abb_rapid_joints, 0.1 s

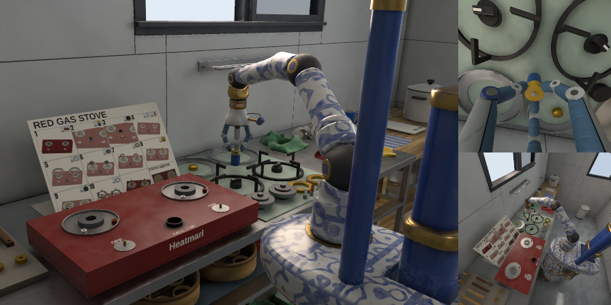R joints 34 51 26 61 -21 72 -85, 615 -216 91, 0 0 -100, 26 96 0, 28, tips 0 -22 146, 18 10 146, -20 11 146. Torso joints 464. Base. Camera -424 904 576, 66 -69 -31, -71 -70 4
MoveAbsJ [34.2,51.3,26.3,60.7,-21.5,72.2,-84.9], vmax, fine, tool0;
g_MoveTo 27.7;
Set_thumb [0.0,-21.8,146.4];
Set_index [18.2,10.1,146.5];
Set_middle [-20.2,10.9,146.4];
Set_torso [464.4];
Set_base [0.0,0.0,0.0];

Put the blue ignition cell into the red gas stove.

MoveAbsJ [34.0,45.6,27.1,65.3,-20.1,73.5,-83.1], vmax, fine, tool0;
g_MoveTo 12.9;
Set_thumb [0.0,-13.8,143.4];
Set_index [6.2,4.1,141.5];
Set_middle [-8.2,6.9,141.4];
Set_base [-0.1,0.1,0.0];
